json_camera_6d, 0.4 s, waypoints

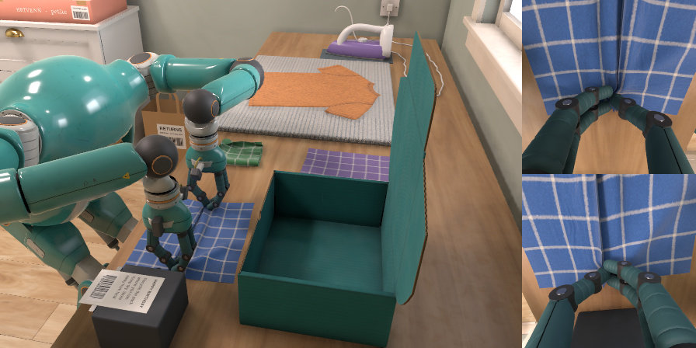R -165 170 874, 3 85 52, 98 9 -20, 0, tips 0 -7 145, 12 1 146, -12 3 147. L -116 63 1049, 3 85 52, -97 -10 21, 0, tips 0 10 145, 12 -3 147, -12 -3 147. Base. Camera 1382, 0 -85 -53
{"right": {"position": [-0.165, 0.170, 0.874], "rotation": [0.216, -0.518, 0.828, 0.976, 0.086, -0.201], "gripper": 0.000, "thumb": [0.000, -0.007, 0.145], "index": [0.012, 0.001, 0.146], "middle": [-0.012, 0.003, 0.147]}, "left": {"position": [-0.116, 0.063, 1.049], "rotation": [-0.228, 0.513, -0.828, -0.973, -0.097, 0.208], "gripper": 0.000, "thumb": [0.000, 0.010, 0.145], "index": [0.012, -0.003, 0.147], "middle": [-0.012, -0.003, 0.147]}, "base": [0.000, 0.000, 0.000]}

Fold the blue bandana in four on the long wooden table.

{"right": {"position": [-0.164, 0.168, 0.874], "rotation": [0.216, -0.517, 0.828, 0.976, 0.089, -0.199], "gripper": 0.000, "thumb": [0.000, 0.023, 0.126], "index": [0.012, -0.022, 0.132], "middle": [-0.012, -0.022, 0.132]}, "left": {"position": [-0.115, 0.061, 1.048], "rotation": [-0.226, 0.517, -0.825, -0.974, -0.097, 0.206], "gripper": 0.000, "thumb": [0.000, -0.021, 0.127], "index": [0.012, 0.022, 0.132], "middle": [-0.012, 0.020, 0.133]}, "base": [0.000, 0.000, 0.000]}
